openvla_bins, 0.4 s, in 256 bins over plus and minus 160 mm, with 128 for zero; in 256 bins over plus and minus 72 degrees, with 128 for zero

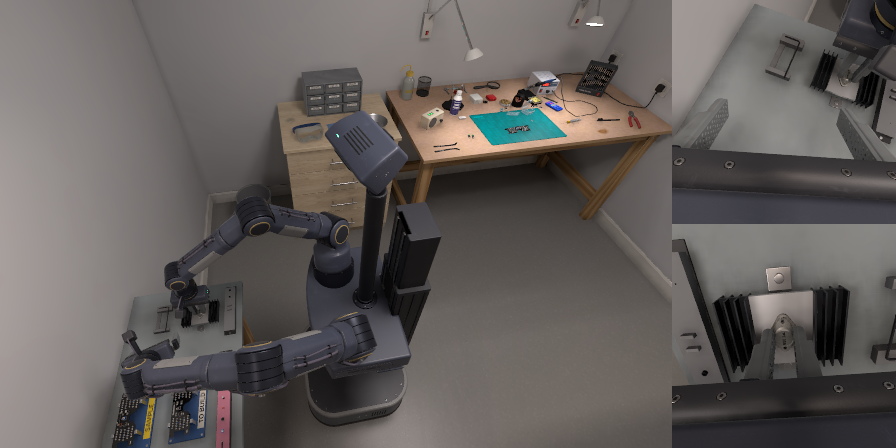R -478 302 1218, 0 65 76, -98 14 -11, 18. L -527 356 1016, -33 -1 94, 88 -36 31, 110. Base. Camera 1150, 0 -66 -75

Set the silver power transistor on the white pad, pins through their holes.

128 129 129 128 128 128 1 128 128 128 128 128 128 255 128 128 128
